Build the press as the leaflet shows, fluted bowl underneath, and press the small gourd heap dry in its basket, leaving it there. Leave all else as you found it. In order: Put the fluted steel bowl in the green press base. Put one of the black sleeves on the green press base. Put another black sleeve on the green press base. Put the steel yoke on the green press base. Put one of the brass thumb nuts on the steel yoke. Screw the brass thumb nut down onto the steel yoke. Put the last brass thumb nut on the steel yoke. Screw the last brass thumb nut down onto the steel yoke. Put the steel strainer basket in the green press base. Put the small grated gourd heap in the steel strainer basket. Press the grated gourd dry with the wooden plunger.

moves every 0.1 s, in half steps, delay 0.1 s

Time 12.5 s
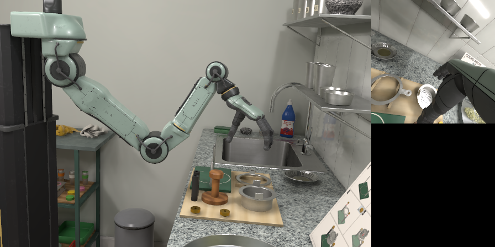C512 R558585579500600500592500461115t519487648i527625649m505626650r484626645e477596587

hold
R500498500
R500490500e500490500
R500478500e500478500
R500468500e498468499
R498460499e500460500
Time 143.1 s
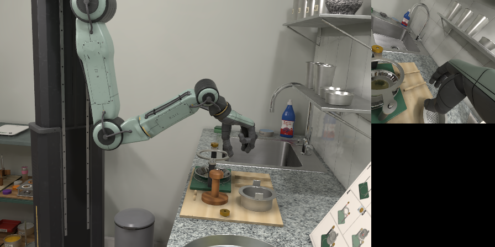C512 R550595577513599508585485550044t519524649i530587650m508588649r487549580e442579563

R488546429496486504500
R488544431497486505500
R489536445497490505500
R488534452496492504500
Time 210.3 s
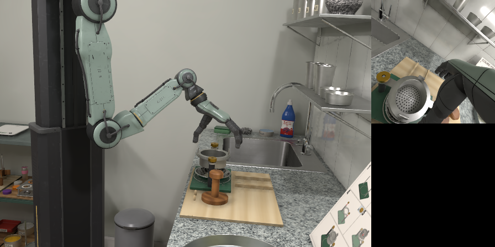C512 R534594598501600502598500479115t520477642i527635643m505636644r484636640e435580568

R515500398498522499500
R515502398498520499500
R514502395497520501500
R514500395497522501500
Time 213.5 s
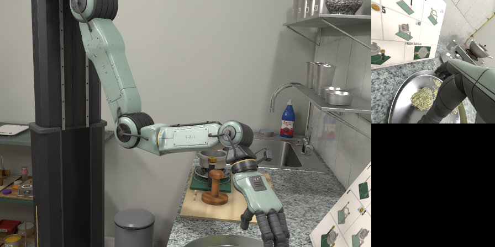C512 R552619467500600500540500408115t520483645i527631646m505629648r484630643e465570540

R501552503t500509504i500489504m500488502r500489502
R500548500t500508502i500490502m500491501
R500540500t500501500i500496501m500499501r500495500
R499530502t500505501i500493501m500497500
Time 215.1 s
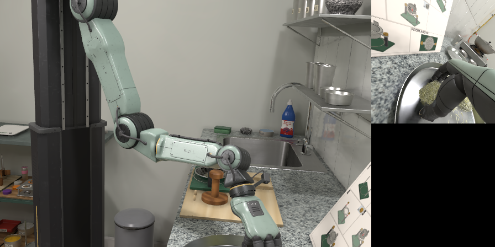C512 R552632467500600500540500408078t520505649i527603650m505603650r484602645e464571541

Rt500510500i500489500m500489500r499490500
Rt500510500i500495500m500495500r500495500
Rt500510500i500495500m500495500r500497500
Rt500505499i500496499m500497499r500496500
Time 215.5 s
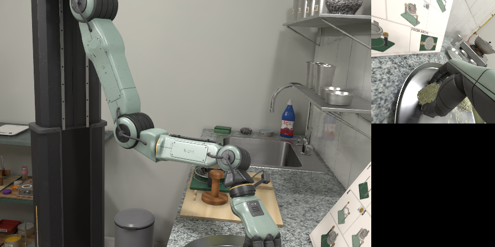C512 R552632467500600500540500408059t520515649i527592650m505595651r484593645e464571541

Rt500515498i500489498m500492498r500494500
Rt501527495i500483497m500487497r500493500
Rt501528495i500484497m500487497r500494500
R500490500t501521496i500488498m500487498r500494500
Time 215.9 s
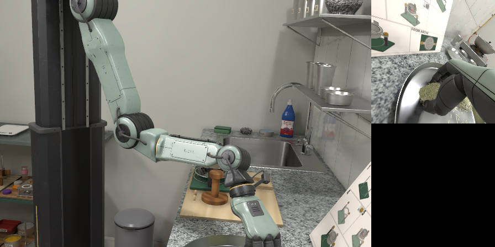C512 R552632467500600500540500408041t521526648i527581649m505591650r484586645e464571541

R500472500t500512498i500493499r500493500
R500460500t499506499i500496500m501491499
R500456500t498503500i500498500r500495500
R500456500t498502500i500499500r500495500
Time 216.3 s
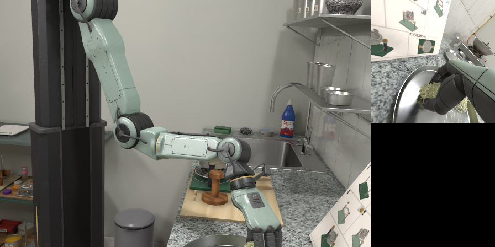C512 R552625467500600500540500408040t522524648i528579649m505588650r483581646e464571541

R500458500t498502500m500493499
R500470500t498503500i499500501
Rt498503500i499501501
R500498500m501495499
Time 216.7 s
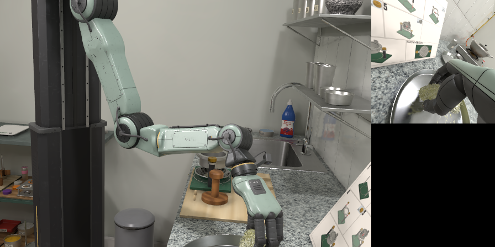C512 R552618467500600500540500408044t521520649i527580650m505586650r483579646e465571541

Rt499504500r501497499
hold
R499486511500494500500t499504499
R495464531500486500500m500496499
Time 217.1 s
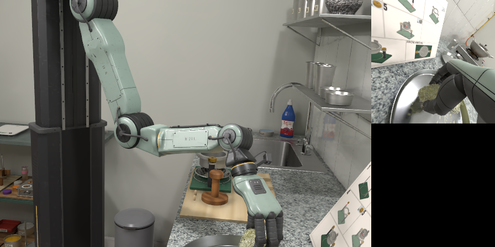C512 R552617468500600500542500409045t521519649i527580650m505586651r484578646e464571541

R492444552500478500500
R489428566500472500500t499504500
R486426576502468501500
R487432583502466501500
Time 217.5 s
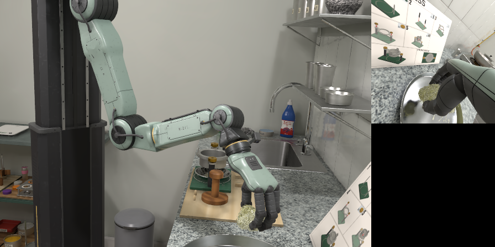C512 R550603482500600500559499419045t521518649i527580650m505586651r484578646e459574546

R488446590502464501500
R486462598502464501500
R484476604502466501500
R485488606502468501500
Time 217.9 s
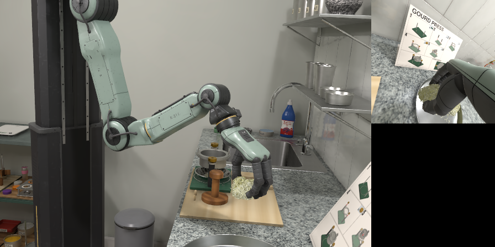C512 R547594503501600499578499437045t521518649i527580650m505586650r484578646e452577553

R484496608502468501500
R484500608502466501500
R484502608502466501500
R484502608502468501500
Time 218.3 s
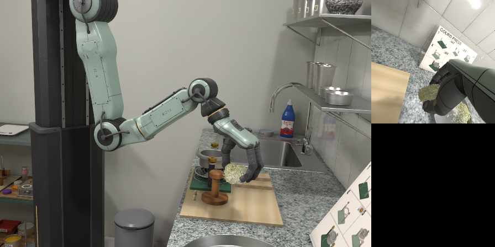C512 R543593527500600499591499459045t521518649i527580650m505586650r484577646e443579560

R484502608502468501500
R484500608502468501500
R485500609502468501500
R485502609504468502500
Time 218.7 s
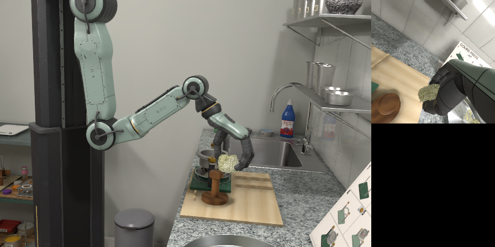C512 R540593550500600499598499482045t521518649i527580650m505586650r484577646e436580564

R485502609504466502500
R484500608502466501500
R484500608502468501500
R485500609503468499500
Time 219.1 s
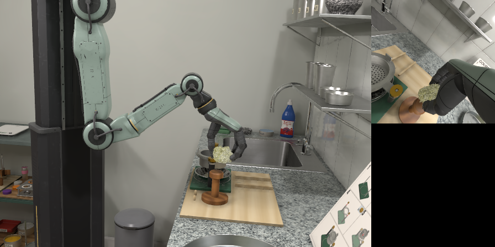C512 R537594574500600499600500506045t521518649i527580650m505585650r484577646e433580565

R485500609503468499500
R484500608502468501500
R485500609502468501500
R485500609502466501500
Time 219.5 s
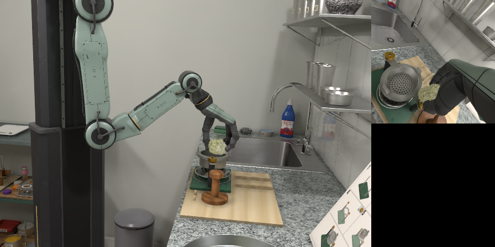C512 R533594598500600499595500530045t521518649i527580650m505585650r484577646e434580567

R487500597502470501500
R488500577502478501500
R493500550504486500500
hold
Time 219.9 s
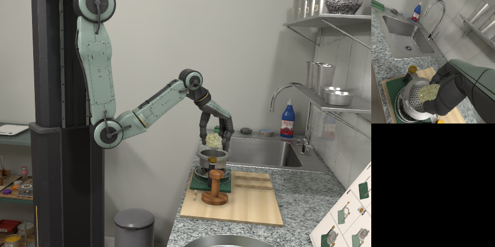C512 R531594615500600499589500546045t521518649i527580650m505585650r484577646e438580569

R501500503502498501500
R500500500
hold
R500508500
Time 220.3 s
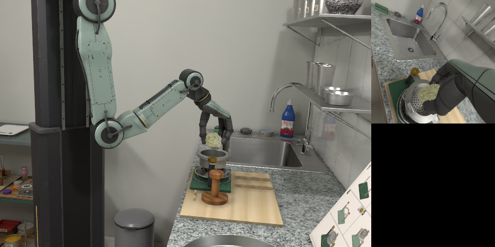C512 R531594615500600500588500547045t521519649i527580650m505585650r484577646e438580569

R500522500
R500530500
R498528499
R500524500
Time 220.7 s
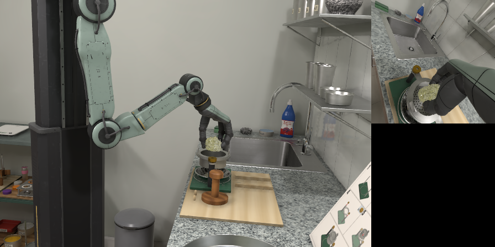C512 R531599615499600500588501547045t521519649i527580650m505585650r484577646e435580568

R500522500
R500516500
R500506500
hold
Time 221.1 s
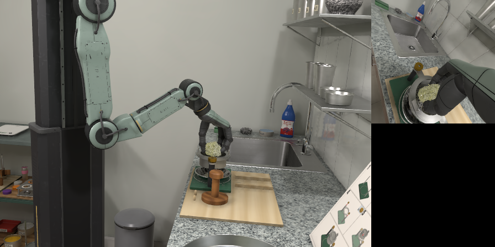C512 R531603615500600500588500547045t521519649i527580650m505585650r484577646e434580567

hold
Rt499503499i501502500m500498499r500501500
Rt499499500i501509501m500505500r500510501
Rt499495500i500517501m500513500r500520500
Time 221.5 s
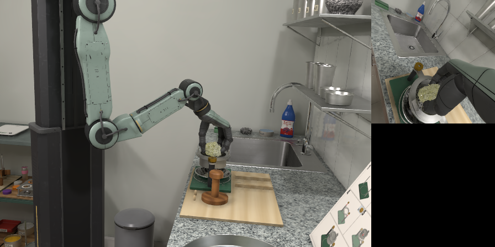C512 R531603615500600500588500547048t520518649i527583650m505587650r484580646e434580567

Rt499493500i500517500m500514499r500517500
Rm500511499r500512499
Ri500505499m500504499r500510500
Rm500501500r500512499
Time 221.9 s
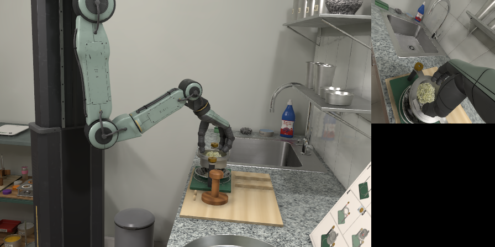C512 R530602615500600500588500547070t519512649i527600650m505601650r484595645e434580567

Rr499513499
R504488502r499513499
R504462500
R505450482r499509500
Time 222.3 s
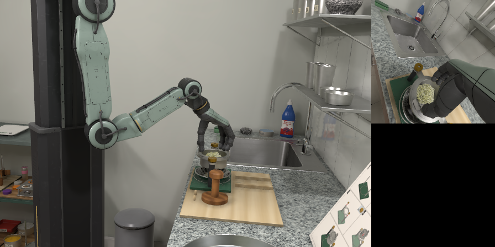C512 R530599615500600500588500547070t519511649i527601650m505601650r484606644e435580568

R504456453r499500501
R501472422r500494501
R499488403r500493501
R499502394
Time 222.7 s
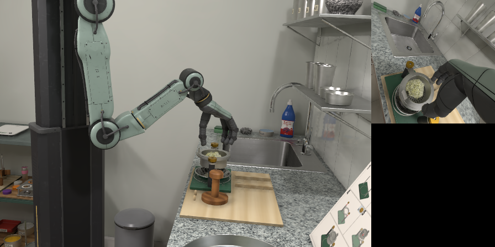C512 R531592600500600501588500547070t519511649i527601650m505601650r484603645e435580566

R502512394
R502522398
R501532400
R499536412
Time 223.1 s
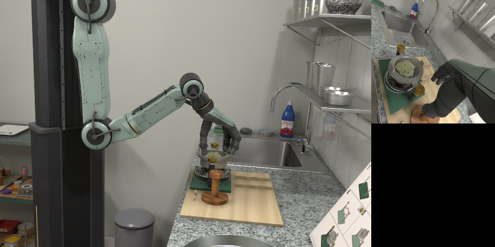C512 R531596577500600501588500547070t519511649i527601650m505601650r484602646e432580565

R500534433
R501522458
hold
R500502500
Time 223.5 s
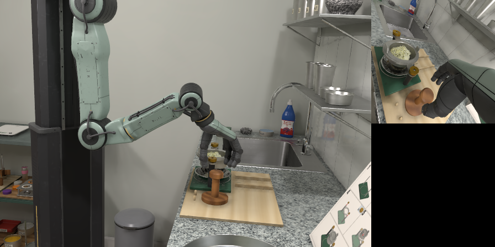C512 R531601567500600501588500547071t519511649i527601650m505601650r484602646e431580565

R499500502498500499500
R500500500
hold
R500512500i500499500r500498500
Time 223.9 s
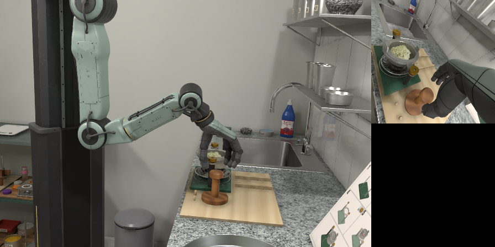C512 R531602567500600500588500547071t519511649i527601650m505601650r484602646e430580565

R500534500t500505500i500497500m500498500
R501552498t500501500i500498500m500499500r500499500
R501558498t500504500i500498500m500499500r500499500
R498562499t500499500i500500501m500499500
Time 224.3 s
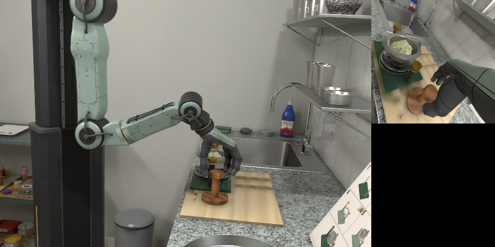C512 R531612567500600500588500547066t519514649i527599650m505600650r484600646e427580565

R498562499t500499500i500501500
R500558500t500499500i500501500
R499552502
R499536502
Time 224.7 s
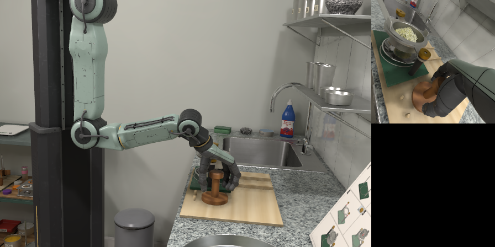C512 R531625567500600500588500547067t519513649i527599650m505599650r484600646e424580566

R500516500i500499500
hold
hold
hold
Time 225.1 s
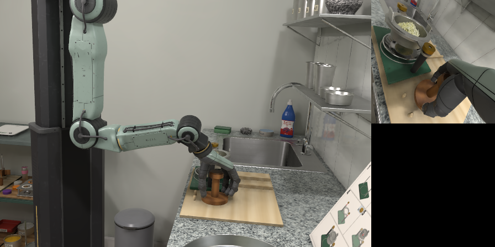C512 R531627567500600500588500547066t519513649i527598650m505599650r484600646e423580566

hold
Rt500503500i500497500m500496500r500496500
Rt500507500i500493500m500493500r500493500
Rt500510500i500490500m500490500r500490500
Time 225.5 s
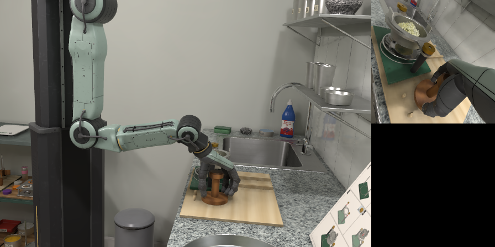C512 R531627567500600500588500547061t519516649i527596650m505596650r484596646e423580566

Rt500511500i500489500m500489500r500489500
Rt500510500i500489500m500489500r500489500
Rt500510500i500489500m500489500r500489500
Rt500510500i500489500m500489500r500489500
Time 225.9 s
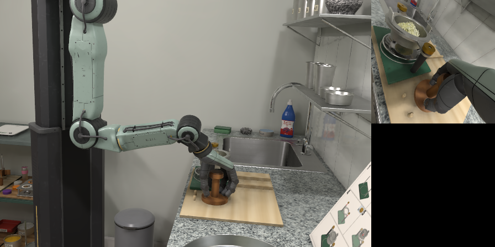C512 R531627567500600500588500547034t520528649i527582650m505582650r484583646e423580566

Rt500510500i500494500m500493500r500494500
Rt500509500i500494500m500495500r500494500
Rt500501500i500496500m500496500r500496500
Rt501506498i500493498m500497499r500494500
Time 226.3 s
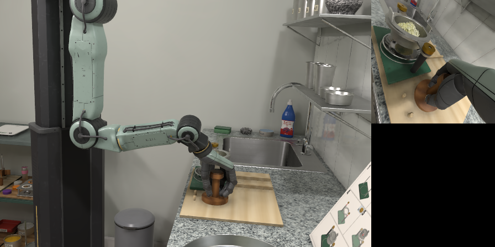C512 R531627567500600500588500547020t519536649i527575651m505575650r484574646e423580566

R500500500t502515495i500489496m500496498
R500486500t502520493i500489495m500496497
R500458500i499490496
R500432500t502520494i499487496m501493498r500497500
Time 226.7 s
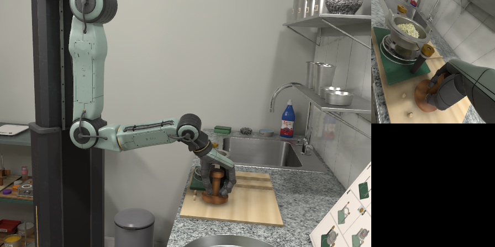C512 R531623567500600500588500547017t520538648i528574650m505574649r484570646e424580566

R500410500t502522493i499484495m501491497
R502400501t503525491i499481494m501490497
R501396503i499483494
R501402521t503523492i499484495
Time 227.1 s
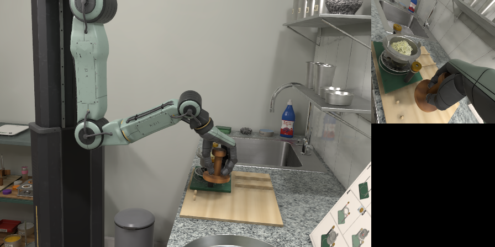C512 R531601567501600500588500547016t520538648i528573650m505574650r484567646e430580565

R501414547t502522493i499485495m500492497
R500436572t502520494i499486496
R499464591t502518494i498487496m501493497
R500486603t502516495i498489496
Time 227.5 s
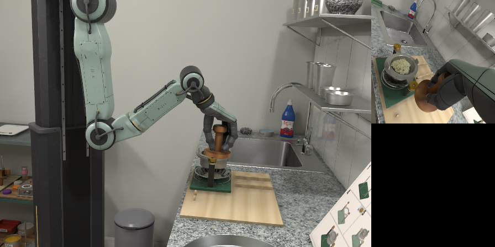C512 R531588582500600499588500547016t519538648i528573650m505574650r484567646e437580565

R501496606t502515496m501494498
R500506603t502514496i499490497
R499514600
R499522587t502514496
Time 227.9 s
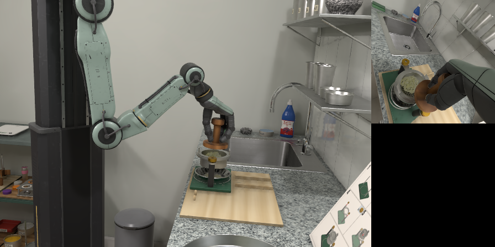C512 R531589605500600499588501547017t520537648i527573650m505573650r484567646e439580568

R501528565m500495498
R501524538i500491497
R500512513t501513497
Rm501495498
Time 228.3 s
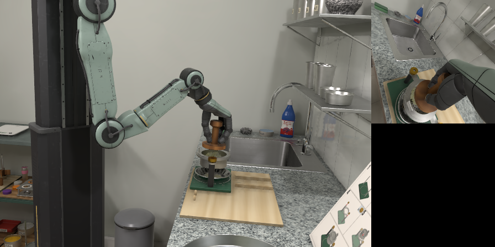C512 R531593615500600499588500547017t520537648i528573650m504573650r484567646e438580569

hold
R500500500
R500508500t501512497i499492498
R500522500501500498500t501511497
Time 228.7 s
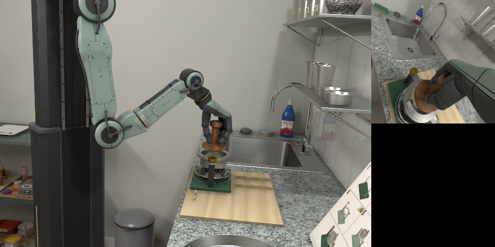C512 R531594614500600500588500547017t520537649i528573650m505573650r484567646e438580569

R500528500499500497500
R498524499t501510497i499493497m500496498
R500518500
R500518500t501510497
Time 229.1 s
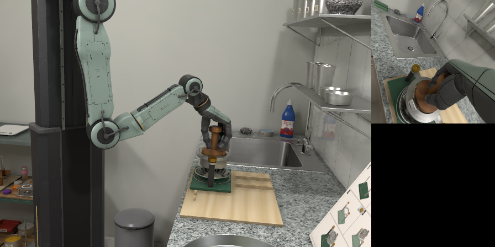C512 R531599614501600499588499547017t520537649i527573650m505573650r484567646e435580568

R500514500t501513497i499492498
Rt502516495i499490497m501495498
Rt502518495i500489497m501494498
hold
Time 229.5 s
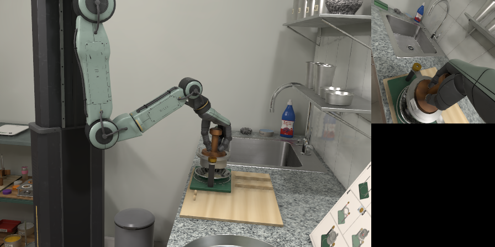C512 R531601614501600500588499547016t520537648i528573650m505573650r484567646e434580567

Rt502517495
R499504502t502516495
R497510501
R498514499t502515496i499490497
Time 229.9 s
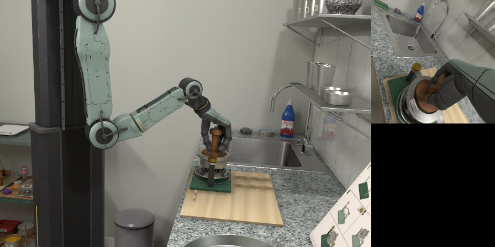C512 R531601615501600500588499547016t520538648i528573650m505573650r484567646e434580567

R498516499500500500500t502514496
R500518500
R499520502
R499522502
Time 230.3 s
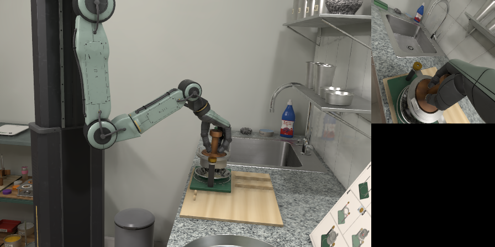C512 R531603615502600500588498547016t520537648i528572650m505573650r484567646e433580567

R498526499
R498528499t502516496m500495498
R498530499
R500534500
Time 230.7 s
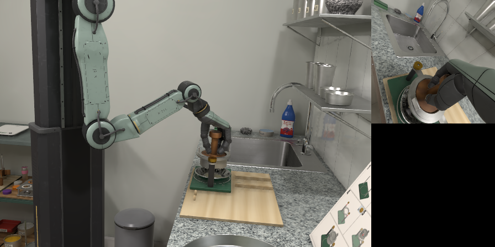C512 R531604615503600501588497547016t519537648i528572650m505573650r484567646e432580567

R500538500
R498540499
R498544499
R498544499
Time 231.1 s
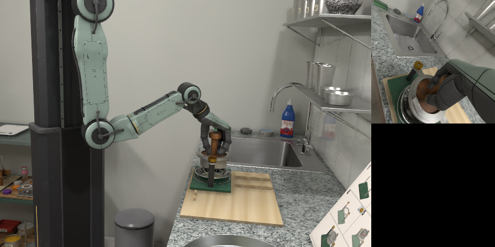C512 R532605615503600501588497547016t518536648i528571650m504572649r484567646e432580566

Rt503518495
hold
hold
Ri499491497
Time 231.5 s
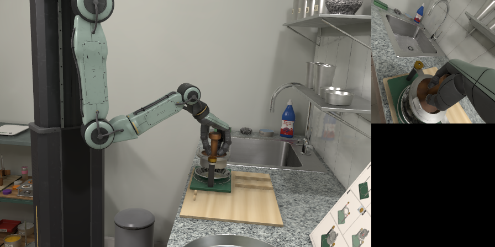C512 R531605615503600501588496547016t518536648i528571649m504572649r484567646e431580566

hold
hold
R499540497t503519494m501495498
hold
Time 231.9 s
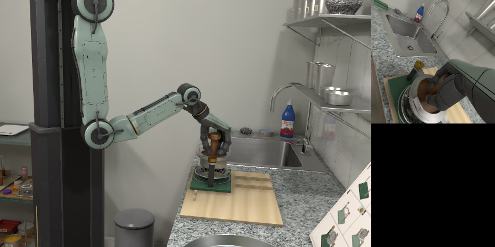C512 R531605615503600501588496547016t518536648i528571649m505572649r484567646e431580566

R499540497t503521494i499490497
R499542497t504523494i499489497m501494498
Rt504524493
R500542496
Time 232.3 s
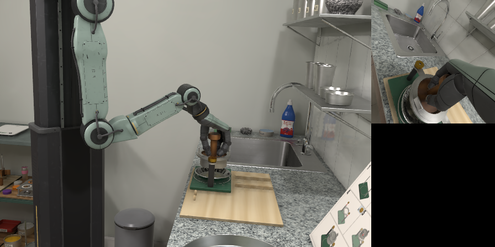C512 R531606615503600501588496547016t518536648i528570649m505572649r484567646e431580566

R500544496
Rt504523493
R500544496
R502546496t503522494i499490497
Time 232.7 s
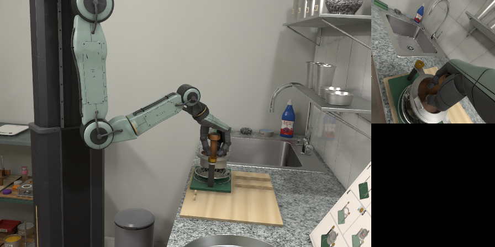C512 R531606615504600502588496547016t518536648i528570649m505572649r484567646e431580566

hold
R500546496t503521494m500495498
R500548496
Ri499491497
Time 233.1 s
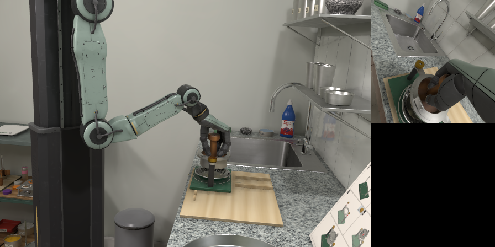C512 R531606615504600502588496547016t518536648i528570649m505572649r484567646e431580566

R500548496
R502550496
hold
R500550496t504523493i499490497
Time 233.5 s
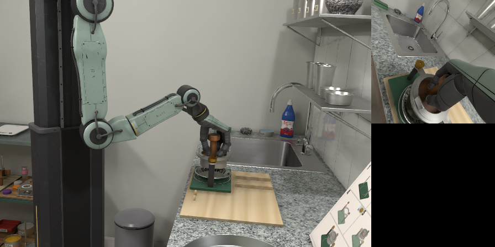C512 R531607615504600502588496547016t517535648i528569649m505572649r484567646e431580566

R500552496t504524493m501495498
Ri499490497
hold
Rt504525493
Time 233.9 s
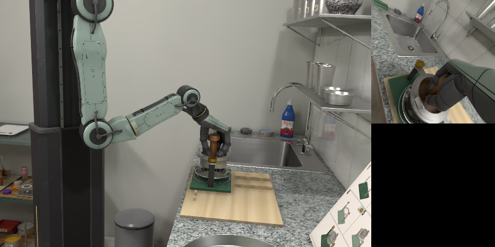C512 R531607615504600502588496547016t517535648i528569649m505572649r484567646e431580566

hold
hold
hold
R502552496
